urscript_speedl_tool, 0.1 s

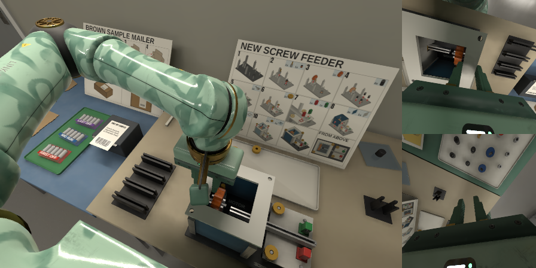R 546 323 31, 0 100 0, 26 0 -96, 22. L 11 381 188, -1 100 0, -92 -1 39, 29. Base. Camera 1384, 0 76 65, 100 0 0

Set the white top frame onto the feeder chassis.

speedl(in_tool([0.000, 0.000, 0.000, 0.00, 0.00, 0.00]), a=5) # right
rq_move(205) # right
speedl(in_tool([0.003, -0.002, 0.012, -0.03, -0.08, 0.00]), a=5) # left
rq_move(255) # left
set_base([0.000, 0.000, 0.00])
